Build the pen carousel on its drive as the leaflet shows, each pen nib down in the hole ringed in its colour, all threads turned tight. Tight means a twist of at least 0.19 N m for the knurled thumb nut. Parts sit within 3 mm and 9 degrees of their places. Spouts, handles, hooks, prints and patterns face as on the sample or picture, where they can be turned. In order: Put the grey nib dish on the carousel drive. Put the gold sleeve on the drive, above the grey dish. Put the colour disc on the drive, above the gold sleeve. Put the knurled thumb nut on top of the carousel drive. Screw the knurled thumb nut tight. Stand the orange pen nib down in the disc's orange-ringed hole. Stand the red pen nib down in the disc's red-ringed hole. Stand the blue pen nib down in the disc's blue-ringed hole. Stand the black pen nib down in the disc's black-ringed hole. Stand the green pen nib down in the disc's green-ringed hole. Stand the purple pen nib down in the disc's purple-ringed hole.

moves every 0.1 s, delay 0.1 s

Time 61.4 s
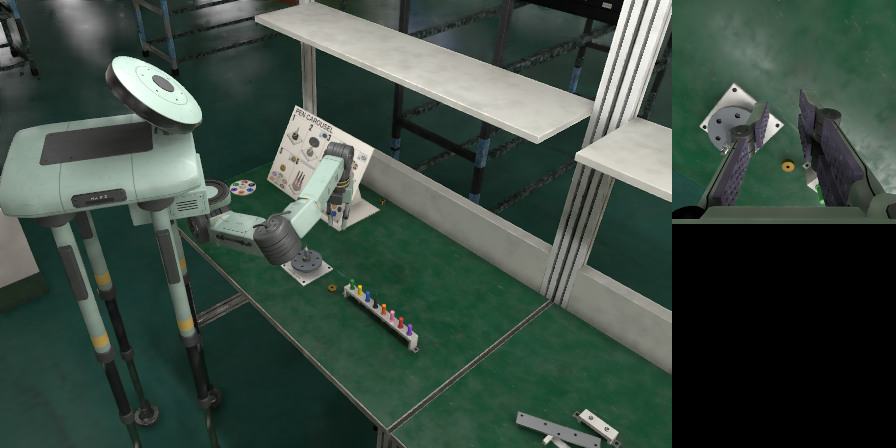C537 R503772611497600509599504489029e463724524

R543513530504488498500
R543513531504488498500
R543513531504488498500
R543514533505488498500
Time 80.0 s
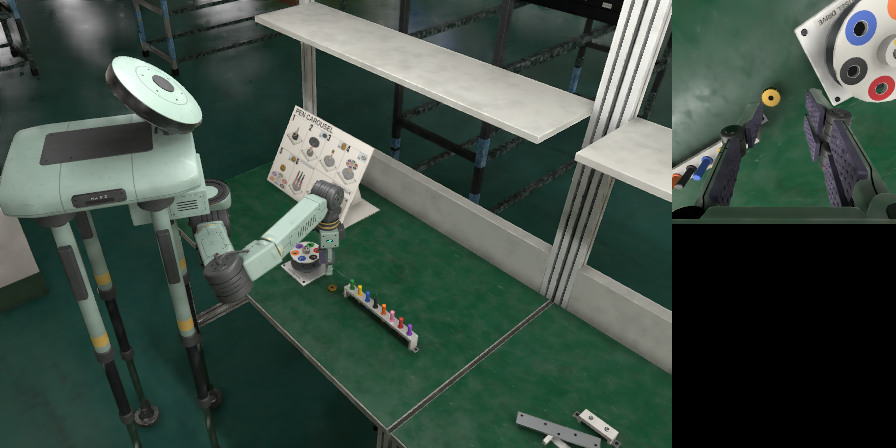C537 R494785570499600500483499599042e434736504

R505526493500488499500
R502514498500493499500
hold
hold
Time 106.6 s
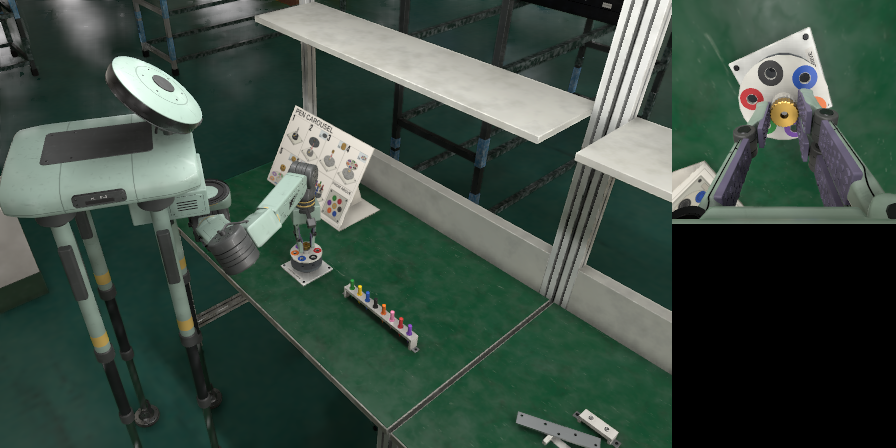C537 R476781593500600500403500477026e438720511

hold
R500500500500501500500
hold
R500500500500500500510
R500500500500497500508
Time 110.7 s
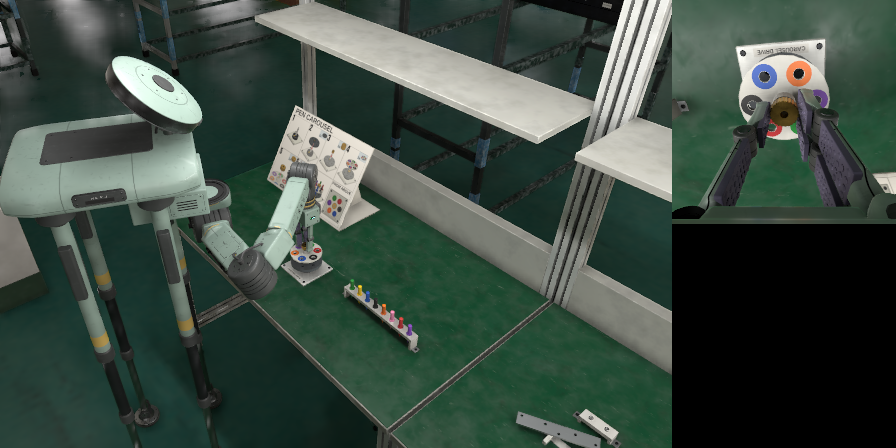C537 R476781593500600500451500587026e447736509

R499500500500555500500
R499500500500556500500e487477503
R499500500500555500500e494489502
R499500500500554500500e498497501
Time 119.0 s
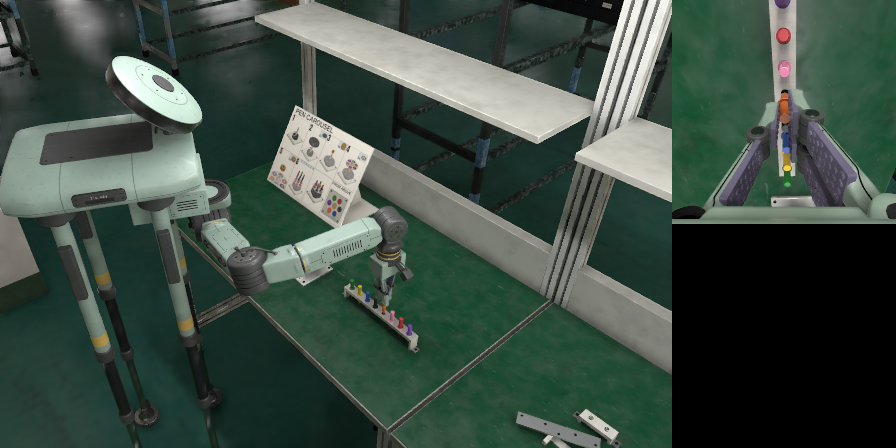C537 R532778534500600500421500438008e447735509

R487467512500496500500
R477473520500494500500
R469481527500493500500e486493496
R463486532500493500500
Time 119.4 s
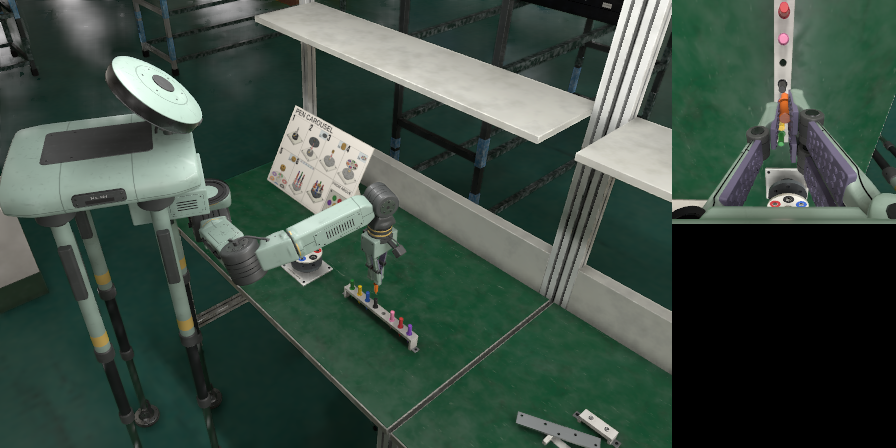C537 R525764540500600500426500433008e444728510

R461490534500493501500
R461493535500493501500
R461495536501492501500
R460497536501492501500
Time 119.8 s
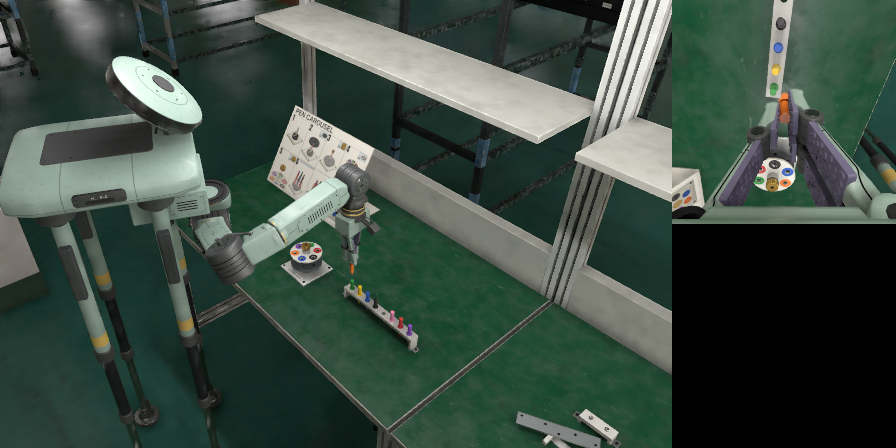C537 R508760555501600499433500425008e436725508

R459498536501492501500
R460499536501493501500
R461501536501493501500
R460502537501492501500e500497501
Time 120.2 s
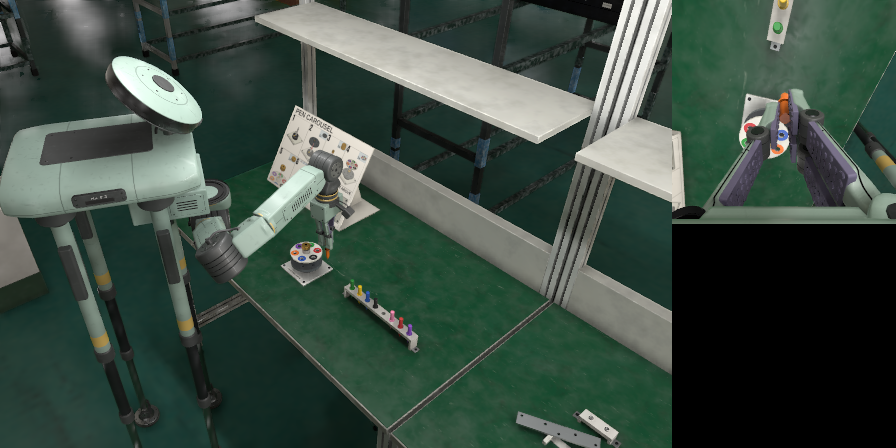C537 R491759571501600499442500418008e432723507

R460503536501492501500e503497502
R462506534501492501500e505497503
R465509531501493501500
R475510523501494501500
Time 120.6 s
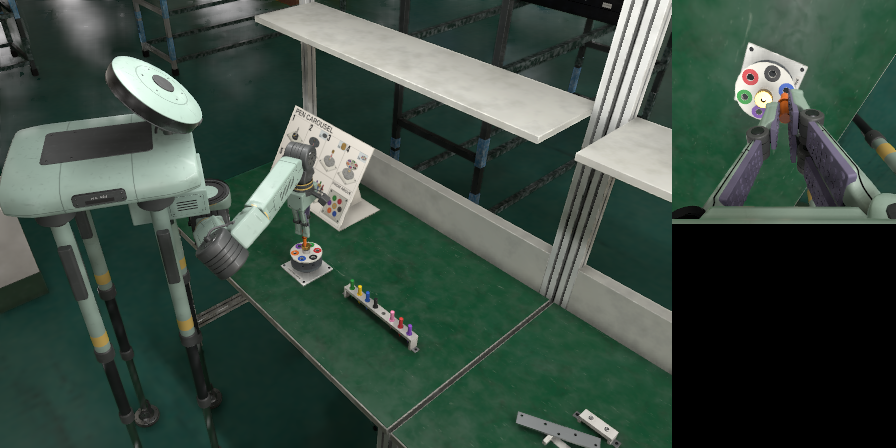C537 R474761586501600499452500412008e432721508

R483510517501495501500
R492506508
R497502503
hold
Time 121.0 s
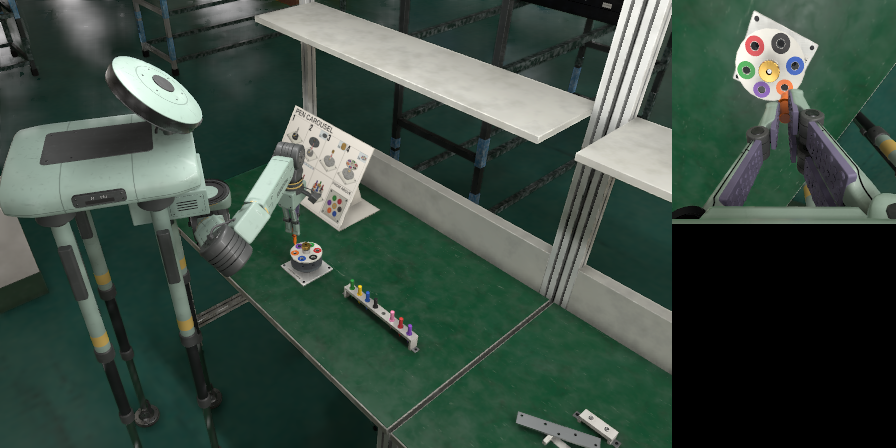C537 R468764592500600500457500410008e434720509

hold
R500506500
R500511500
R500515500
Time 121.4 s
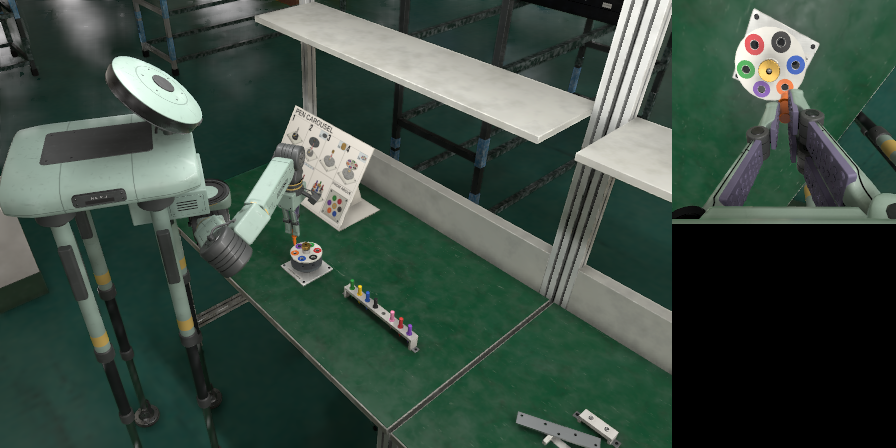C537 R467766592500600500457500410008e434720509

R501517500
R500518500
R500518500
R500517500
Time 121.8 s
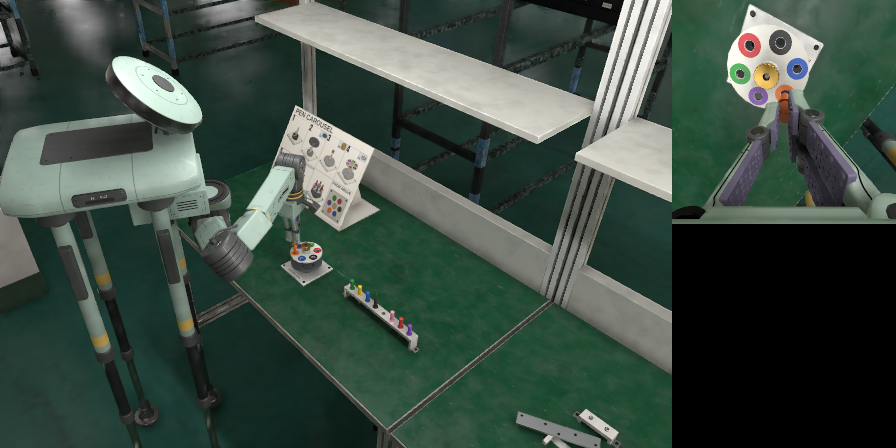C537 R468773592500600500457500410008e435723508

R500517500
R500515500
R500511500500499500500
R500506500
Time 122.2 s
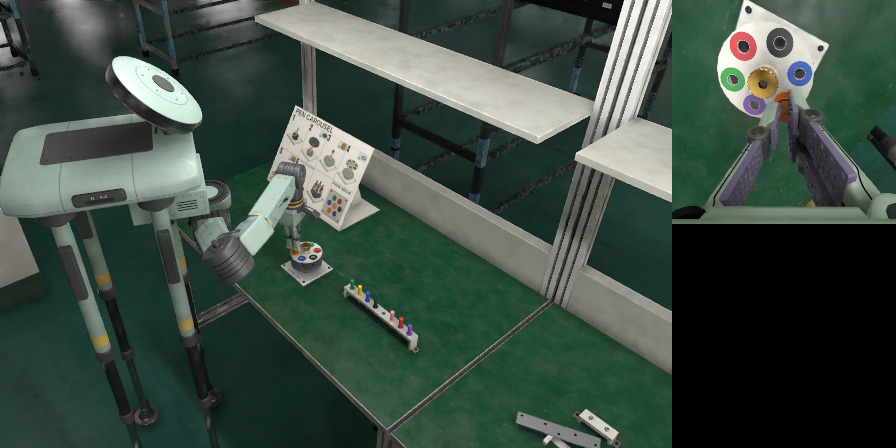C537 R468780592500600500457500410008e435725507

hold
hold
R500500500500500500509
hold
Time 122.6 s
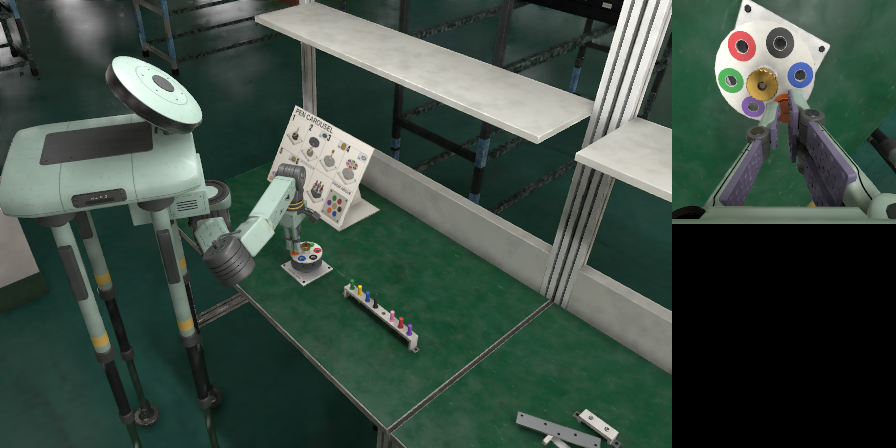C537 R468781592500600500458500409008e435725507

hold
hold
hold
hold
R500493500
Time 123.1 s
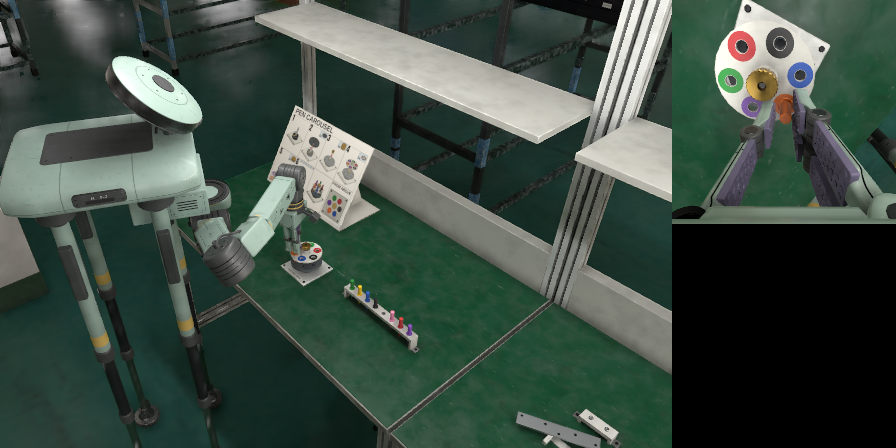C537 R468781592500600500458500409017e435726507

R500487500
R501485500
R502487498
R506490493500496500500
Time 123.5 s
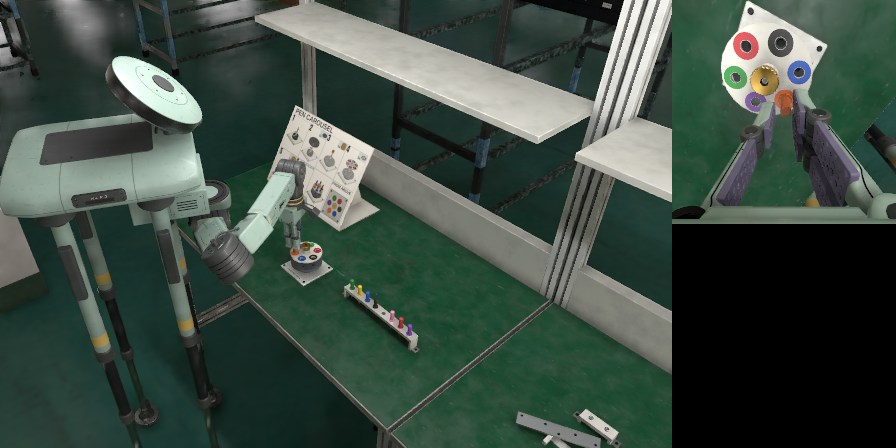C537 R468776592500600500458500409017e435724508

R513493487500492500503
R523496478500488500500
R532499471500486500500
R537501466499484500500e494509495
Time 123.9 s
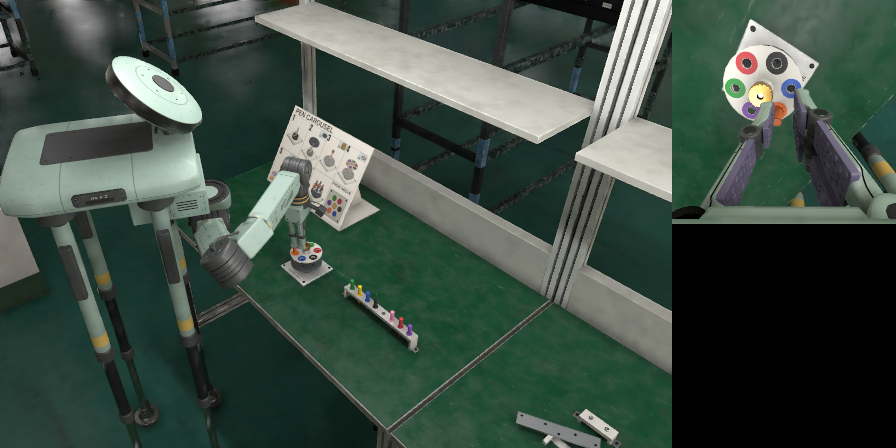C537 R474773586500600500468500405020e434728506

R540502462499484500500e492502497
R540502462499485499500e492496499
R541504461500484499500e497501499
R541504462500484499500e503505499
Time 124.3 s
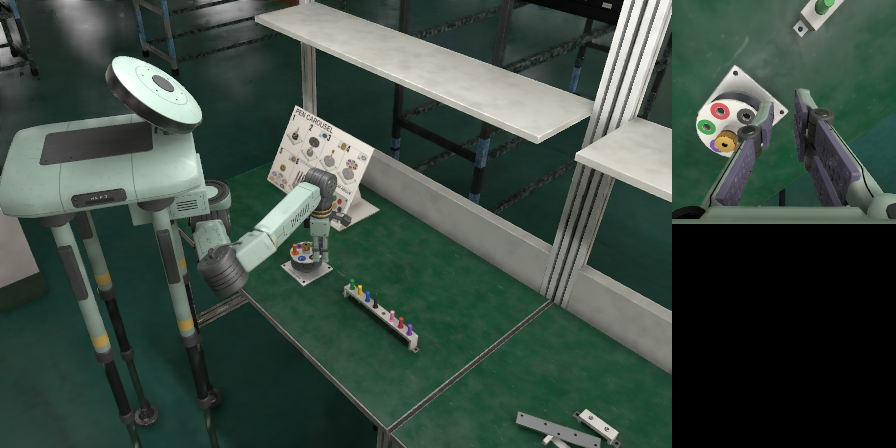C537 R490774570499600500491500400020e431731504

R541505462499484499500e505497502
R541505461499484499500e508496504
R541504462499485499500
R541505462499485499500
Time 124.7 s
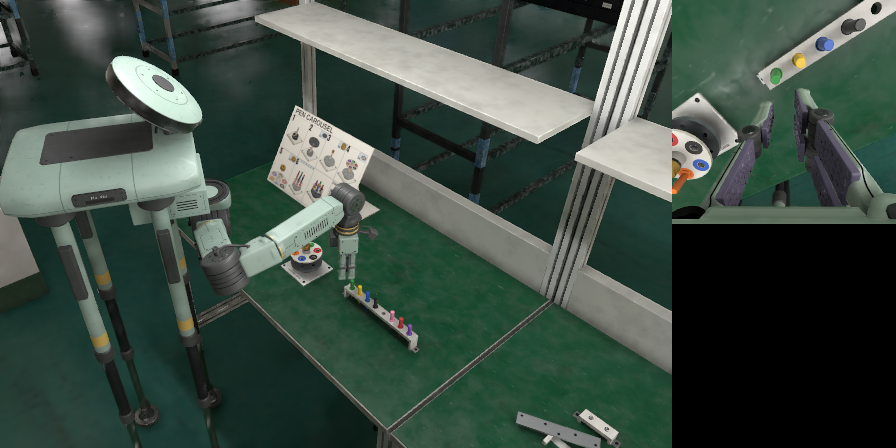C537 R508776554499600501515501401020e434731505

R542505461499484499500
R541505462499484499500
R541504462499484499500
R539505463500484499500
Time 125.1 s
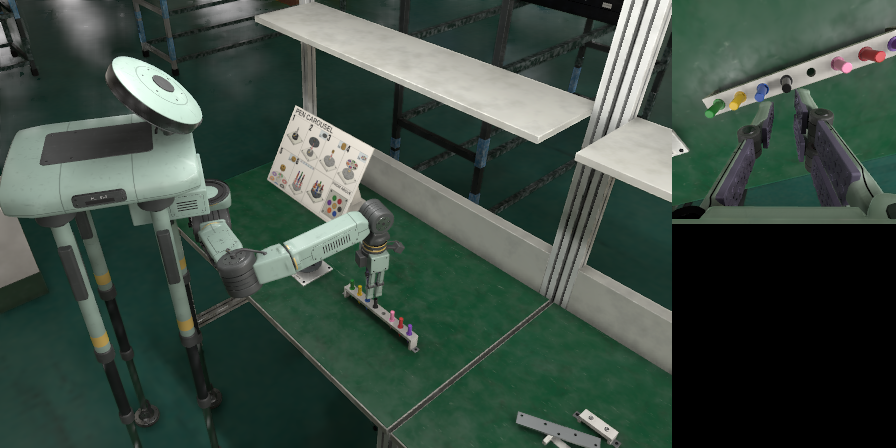C537 R525778537499600500537501407020e443735507

R535504467500485498500
R528503475499486498500
R519502484499489499500
R510501492499494499500
